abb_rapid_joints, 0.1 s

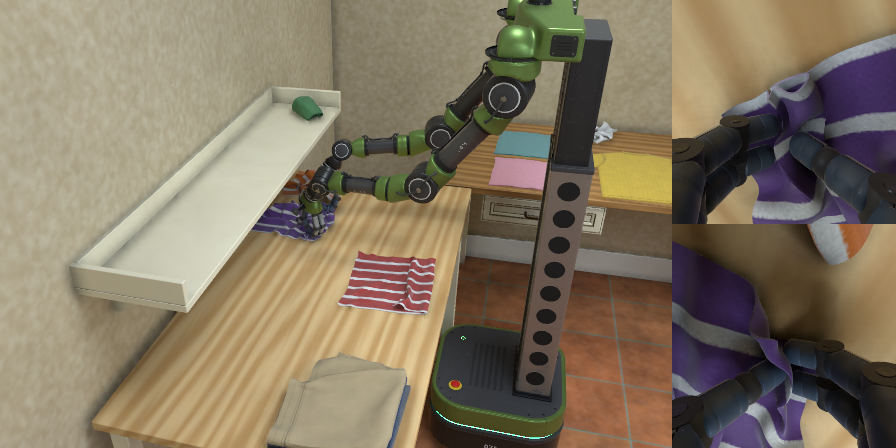R joints -10 31 54 18 -50 151, 689 -84 14, -2 -1 -100, -85 -53 3, 0, tips 0 -7 141, 12 8 144, -12 8 144. L joints -9 29 57 19 -50 150, 689 98 16, 0 0 -100, 85 -53 0, 7, tips 0 12 144, 12 -11 145, -12 -12 145. Torso joints 668. Base. Camera 60 1904 1182, 25 -82 -51, -96 -27 -2
T_ROB_R: MoveAbsJ [-10.5,30.7,54.5,17.7,-50.0,151.1], vmax, fine, tool0;
T_ROB_R: g_MoveTo 0.0;
T_ROB_R: Set_thumb [0.0,-7.2,141.1];
T_ROB_R: Set_index [11.5,8.1,143.6];
T_ROB_R: Set_middle [-11.5,8.3,143.6];
T_ROB_L: MoveAbsJ [-8.9,29.1,57.1,18.9,-50.2,149.6], vmax, fine, tool0;
T_ROB_L: g_MoveTo 6.8;
T_ROB_L: Set_thumb [0.0,12.2,143.7];
T_ROB_L: Set_index [11.5,-11.2,145.3];
T_ROB_L: Set_middle [-11.5,-12.2,145.2];
Set_torso [667.8];
Set_base [0.0,0.0,0.0];

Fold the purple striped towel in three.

T_ROB_R: MoveAbsJ [-10.5,30.7,54.3,17.8,-49.9,151.1], vmax, fine, tool0;
T_ROB_R: Set_thumb [0.0,7.4,133.5];
T_ROB_R: Set_index [11.5,-3.5,138.8];
T_ROB_R: Set_middle [-11.5,-3.4,138.4];
T_ROB_L: MoveAbsJ [-9.0,29.0,56.6,19.0,-49.7,149.5], vmax, fine, tool0;
T_ROB_L: g_MoveTo 0.0;
T_ROB_L: Set_thumb [0.0,-3.2,136.5];
T_ROB_L: Set_index [11.5,0.1,140.1];
T_ROB_L: Set_middle [-11.5,-0.9,140.1];
